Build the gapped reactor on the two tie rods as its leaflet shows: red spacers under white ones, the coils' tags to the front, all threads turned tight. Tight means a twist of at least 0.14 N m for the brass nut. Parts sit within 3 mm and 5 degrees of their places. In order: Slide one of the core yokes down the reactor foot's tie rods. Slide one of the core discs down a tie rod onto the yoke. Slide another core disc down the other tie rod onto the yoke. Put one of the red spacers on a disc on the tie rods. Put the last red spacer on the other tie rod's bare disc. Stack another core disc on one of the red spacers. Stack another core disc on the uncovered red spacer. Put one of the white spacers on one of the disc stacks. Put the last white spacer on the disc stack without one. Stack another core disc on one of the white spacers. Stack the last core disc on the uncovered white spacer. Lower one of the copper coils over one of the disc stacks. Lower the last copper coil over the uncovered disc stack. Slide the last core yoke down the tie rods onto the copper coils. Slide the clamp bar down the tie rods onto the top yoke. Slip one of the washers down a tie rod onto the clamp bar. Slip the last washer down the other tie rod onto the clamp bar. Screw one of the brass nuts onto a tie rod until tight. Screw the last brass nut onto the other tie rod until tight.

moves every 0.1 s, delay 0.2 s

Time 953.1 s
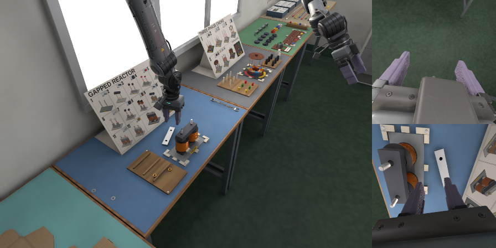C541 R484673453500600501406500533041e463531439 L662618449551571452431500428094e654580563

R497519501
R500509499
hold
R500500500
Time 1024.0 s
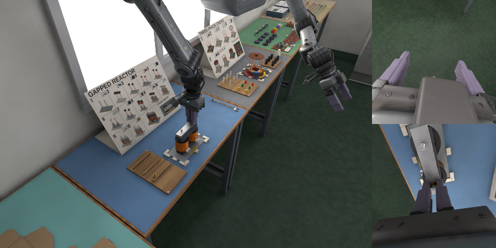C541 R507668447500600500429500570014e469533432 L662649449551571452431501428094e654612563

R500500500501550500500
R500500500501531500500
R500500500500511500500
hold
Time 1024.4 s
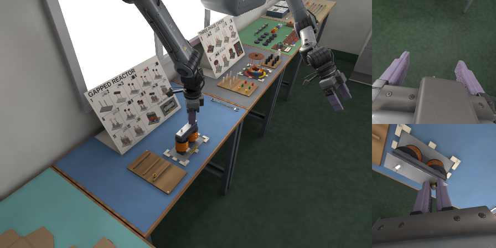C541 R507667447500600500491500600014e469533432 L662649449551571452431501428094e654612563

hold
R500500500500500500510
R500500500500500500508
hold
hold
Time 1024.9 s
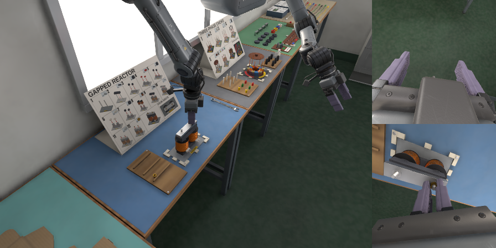C541 R507667447500600500510500600014e469533432 L662649449551571452431501428094e654612563

hold
hold
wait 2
R500492500
R499483499
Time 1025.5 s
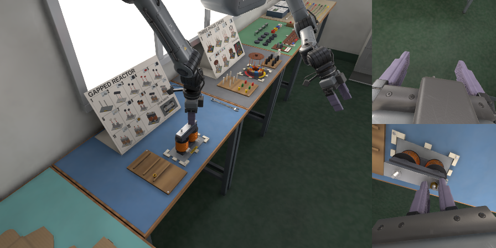C541 R507668447500600500510500600022e469533432 L662649449551571452431501428094e654612563

R494478493500502500500
R489479487500504500500
R481490477500506500500
R474503469500508500500
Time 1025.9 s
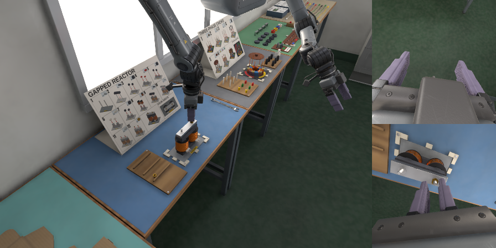C541 R506663447500600500510500599022e470525433 L662649449551571452431501428094e654612563

R470509464500510500500
R469511462500510500500
R469512462500510500500
R469511462500510500500
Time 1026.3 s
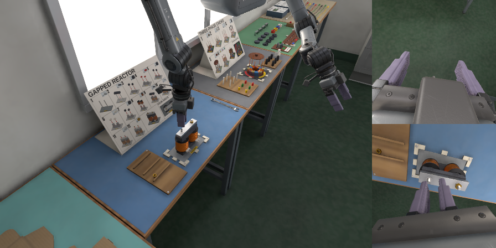C541 R495661434500600500523500597022e471519434 L662649449551571452431500428094e654612563

R469511462500510500500
R468512462500510500500
R470517465500510501500
R473522468499509501500
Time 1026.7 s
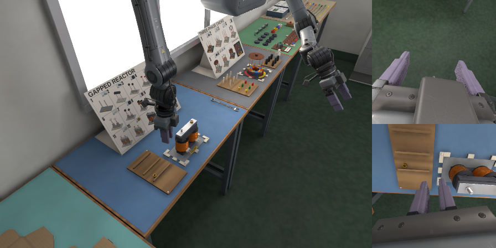C541 R483665419500600500536499593022e469523434 L662649449551571452431500428094e654612563

R480530475499507500500
R486536484500504500500
R494531493500502500500
R499521498
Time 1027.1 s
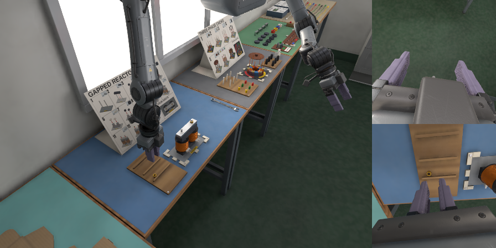C541 R470674403500600500549500587022e467536433 L662649449551571452431500428094e654612563

R500510499499500501500
hold
hold
hold
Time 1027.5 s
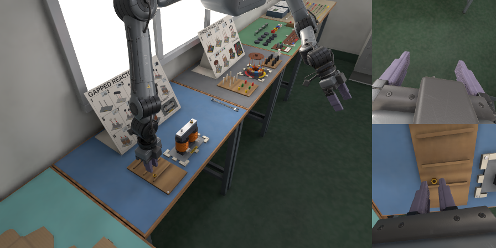C541 R467686401501600501552499586022e467547433 L662649449551571452431501428094e654612563

R499507500
R499514500
R501520501
R501522500
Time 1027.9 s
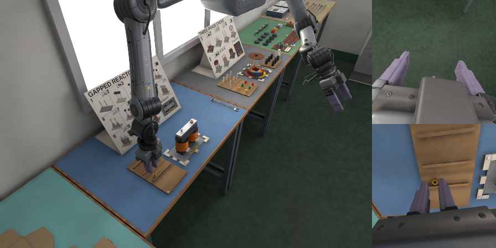C541 R467688400500600500552500586022e467548433 L662649449551571452431500428094e654612563

R500517500
R500510500500500500488
hold
hold
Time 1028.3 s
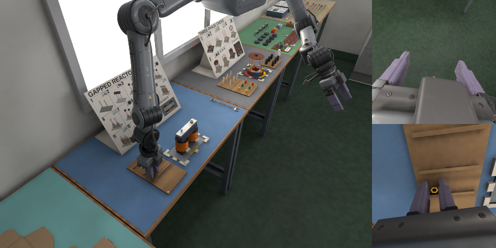C541 R467696401500600500552500586022e467557434 L662649449551571452431501428094e654612563

R500500500
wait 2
R500499500500500500495
R500491500
R501481501500498500500
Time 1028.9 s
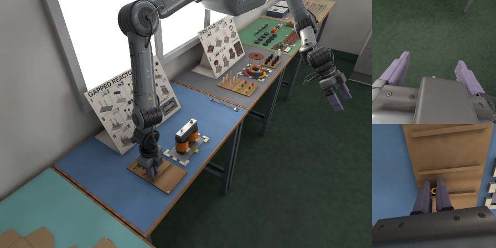C541 R467696401500600500552500586014e467558434 L662649449551571452431501428094e654612563

R506472507500488500500
R513469516500478500500
R519472521500472500500
R521476524501468500500
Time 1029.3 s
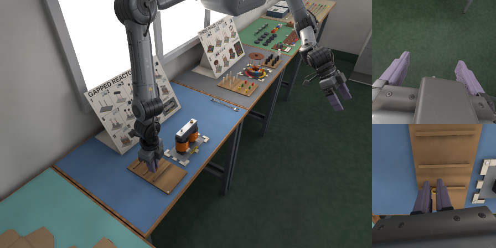C541 R469687403500600500540500592014e467550433 L662649449551571452431500428094e654612563

R522478525501466500500
R522478525500465500500
R522478525500465499500
R522478525501466499500
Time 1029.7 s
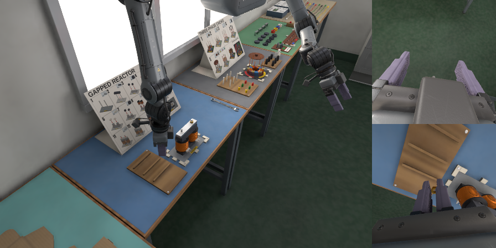C541 R478677412500600500498500600014e468535433 L662649449551571452431501428094e654612563

R522479524501466500500
R522479524500466500500
R520481522500470500500
R516486518500476500500
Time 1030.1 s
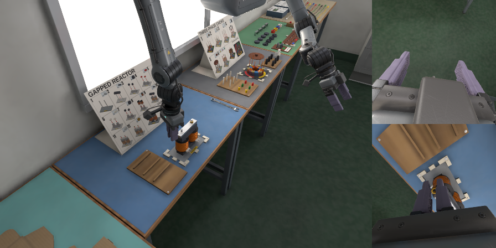C541 R489666424500600500441500581014e471524432 L662649449551571452431501428094e654612563

R509496511501485500500
R504504504501493500500
R502504501
hold
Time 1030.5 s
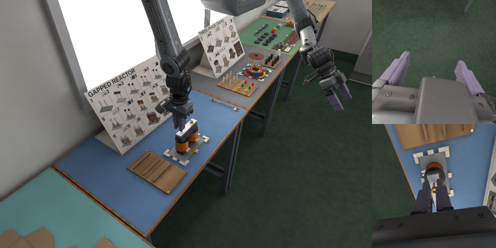C541 R494662431500600500419500559014e473519432 L662649449551571452431501428094e654612563

hold
R500501500
R500503500
R500505500
R500505500
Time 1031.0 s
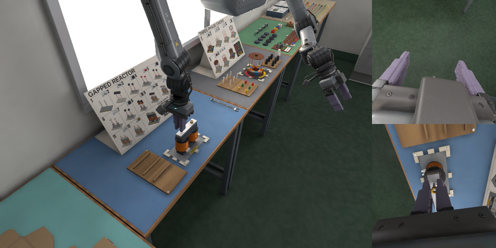C541 R495663431500600500419500558014e473520432 L662649449551571452431501428094e654612563

R500504500
R500504500
R500505500
R500505500
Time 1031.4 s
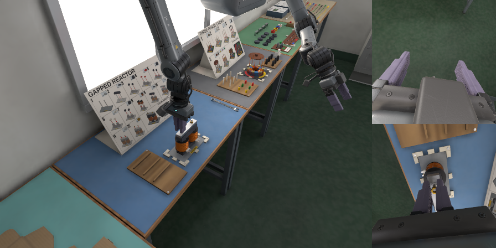C541 R495665431500600500419500558014e472523432 L662649449551571452431501428094e654612563

R500504500
R500504500
R500500500
hold
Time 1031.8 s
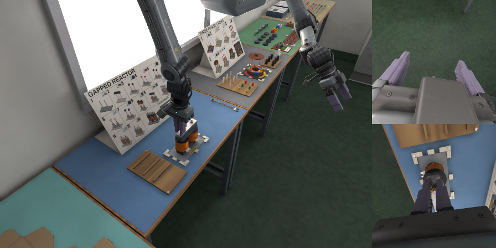C541 R495667431500600500419500558014e472525432 L662649449551571452431501428094e654612563

hold
hold
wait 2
R499500501500521500505
R498500502500543500500
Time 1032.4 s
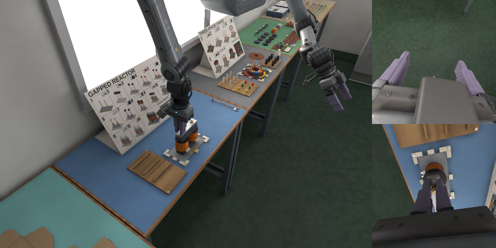C541 R495667431500600500419500558014e472525432 L662649449551571452431501428094e654612563

R498500503500549500500
R499500503500549500500
R500500503500550500500
R500500503500550500500
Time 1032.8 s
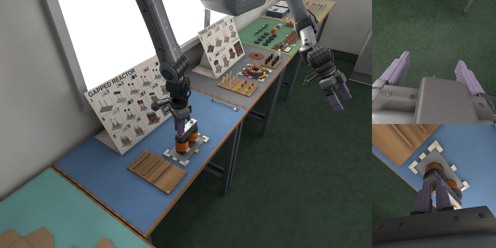C541 R494667432500600500467500594014e470525433 L662649449551571452431501428094e654612563

R501500503500550500500
R501500503500550500500
R502500503500550500500
R503500502500550500500
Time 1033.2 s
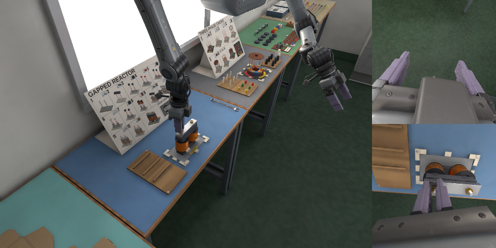C541 R494667434500600500534500594014e469525434 L662649449551571452431501428094e654612563

R503500501500550500500
R503500501500550500500
R503500500500550500500
R503500500500546500510
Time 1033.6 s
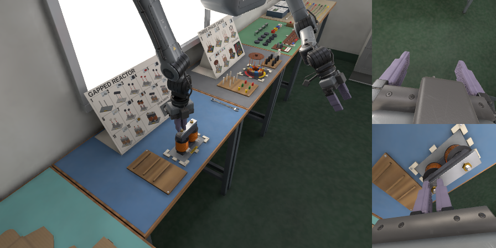C541 R495667435500600500590500544014e468526435 L662649449551571452431501428094e654612563

R502500499500528500506
R501500499500509500500
R500500499
hold
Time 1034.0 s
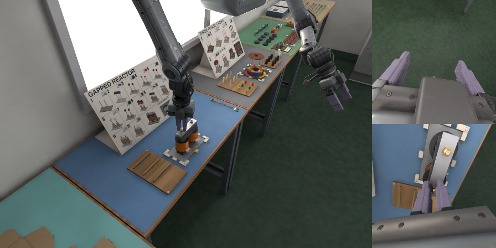C541 R497667435500600500599500483014e467527435 L662649449551571452431501428094e654612563

R500500501500500500500
R499500501500496500500
R498500500500477500500
R497500499500456500500
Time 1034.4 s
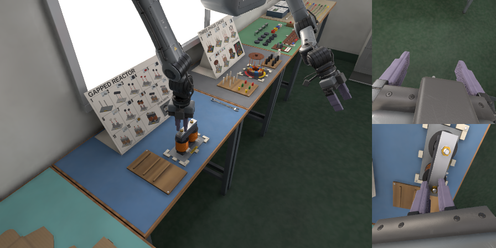C541 R497667435500600500598500481020e467527435 L662649449551571452431501428094e654612563

R497500498500447500500
R497500498500446500500
R498500497500446500500
R499500497500446500500
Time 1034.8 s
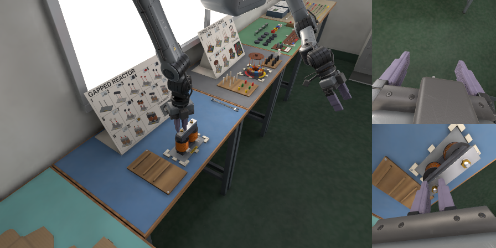C541 R495667434500600500589500546020e467526435 L662649449551571452431501428094e654612563

R500499497500446500500
R500499498500446500500
R500500498500446500500
R501500498500446500500
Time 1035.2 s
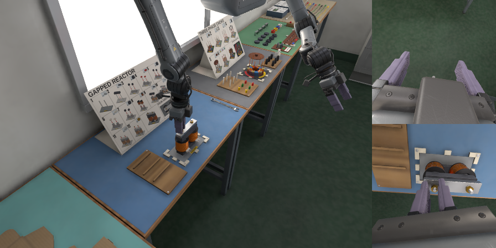C541 R495667433500600500525500597020e469526434 L662649449551571452431501428094e654612563

R502500498500446500500
R502500499500446500500
R502500500500446500500
R502500500500446500500
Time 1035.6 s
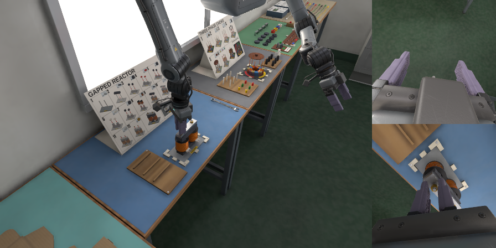C541 R495667432500600500454500589020e470525433 L662649449551571452431501428094e654612563

R501500500500446500500
R501500500500446499500
R501500501500445500500
R501499501500445500500e508498495
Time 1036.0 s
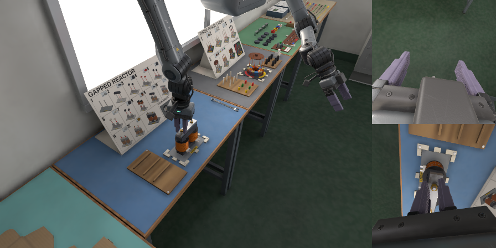C541 R496667432500600500403500526020e472525432 L662649449551571452431501428094e654612563

R500499501500446500500
R499500501500450500490
R500500501500469500500
R500500500
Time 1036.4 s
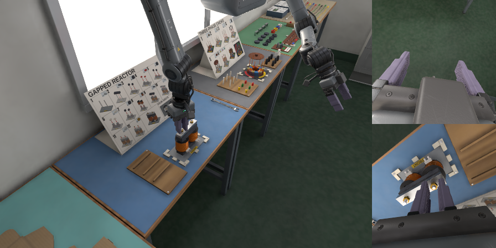C541 R496666433500600500417500445020e474524430 L662649449551571452431501428094e654612563

hold
R500500500500504500500
R500500500500523500496
R500500500500544500505
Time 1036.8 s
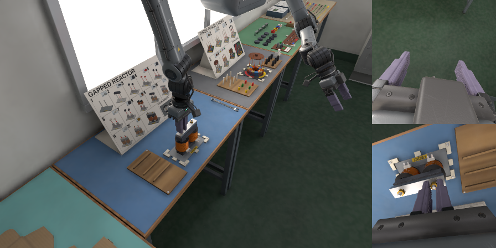C541 R496666433500600500434500425014e475524429 L662649449551571452431501428094e654612563

R500500500500552500500
R500500499500554500500
R500500499500554500500
R500500499500554500500
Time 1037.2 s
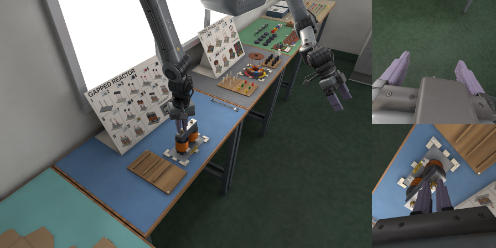C541 R496666433500600500404500470014e473524430 L662649449551571452431500428094e654612563

R500500499499554500500
R499500499499554500500
R499500499500554500500
R499500500500554500500
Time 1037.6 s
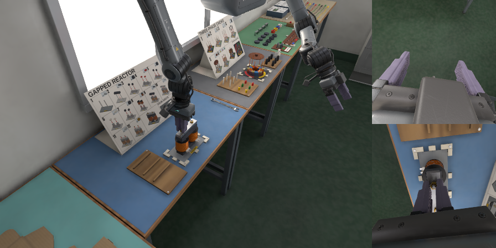C541 R496666433500600500420500560014e471525432 L662649449551571452431501428094e654612563

R499500500500554501500
R499500500501554501500
R499500500500554500500
R499500500500555500500
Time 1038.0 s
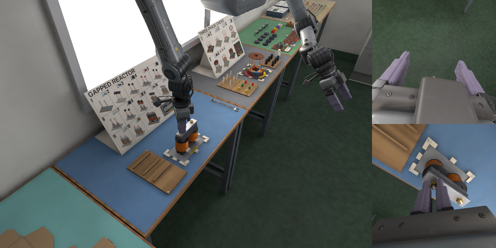C541 R496666433500600500491500600014e470526433 L662649449551571452431501428094e654612563

R499500500500555500500
R499500500500554500500
R499500500500554500500
R499500500501554500500
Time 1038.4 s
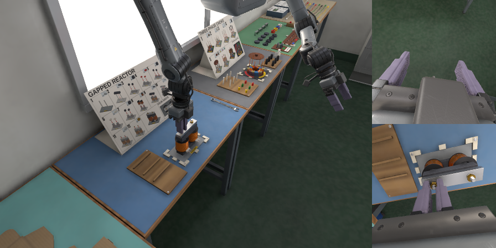C541 R496667433500600500560500580014e468526434 L662649449551571452431501428094e654612563

R499500500501554500500
R500500500500550500510
R500500500500531500506
hold
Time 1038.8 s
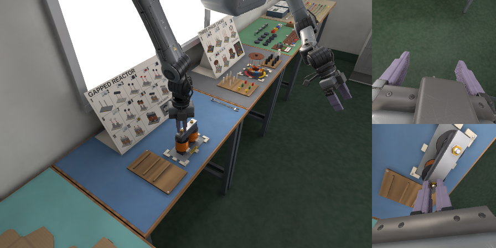C541 R496667433500600500600500499014e467527435 L662649449551571452431501428094e654612563

hold
hold
hold
R500500500
hold
